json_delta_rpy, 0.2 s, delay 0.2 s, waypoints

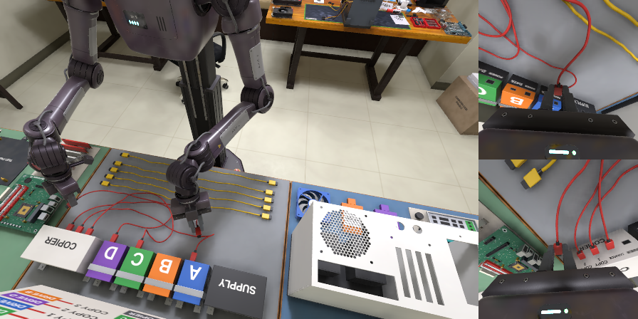R 544 -215 835, 28 -11 -95, 36 93 0, 16. L 504 233 835, 34 20 -92, -51 86 0, 16. Base. Camera 688 423 1540, -55 -16 -82, -29 96 1

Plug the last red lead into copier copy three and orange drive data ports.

{"right": {"position": {"x": 33.7, "y": -5.8, "z": -13.8}, "rotation": {"roll": -0.1, "pitch": 0.0, "yaw": 20.3}, "grip": 0.00}, "left": {"position": {"x": 37.2, "y": -61.9, "z": -12.8}, "rotation": {"roll": -0.1, "pitch": 0.2, "yaw": -20.4}, "grip": 0.00}, "base": {"forward": 0.3, "left": -0.7, "turn_left": 0.0}}
